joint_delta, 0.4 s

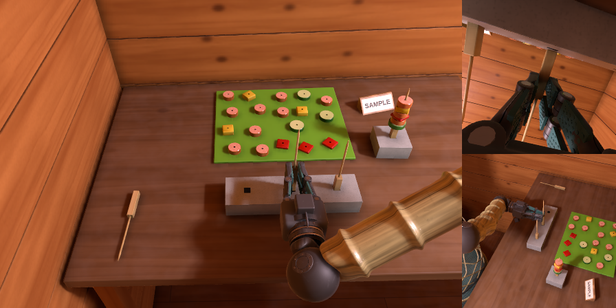R joints 91 0 60 113 -1 101 120, 663 248 103, 98 18 -8, -19 98 0, 13. Torso joints 658. Base. Camera 121 263 725, 68 15 -72, 18 -98 -4

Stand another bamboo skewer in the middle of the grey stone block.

R494499495495495500503487 B500500500
